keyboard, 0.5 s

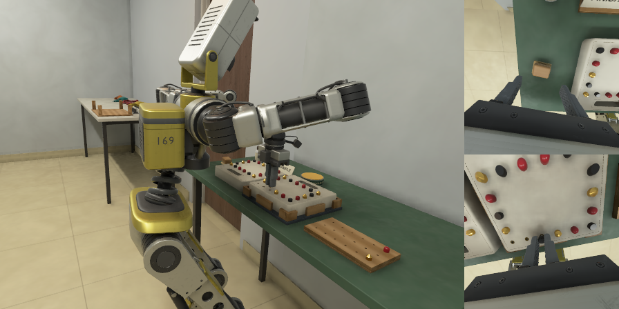R 148 356 962, 0 100 0, 52 0 -86, 12. L -4 320 1404, 0 100 0, 35 0 -94, 76. Base. Camera 429, 1 27 96, 100 -5 0

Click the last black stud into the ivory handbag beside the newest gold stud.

R> f11 x12
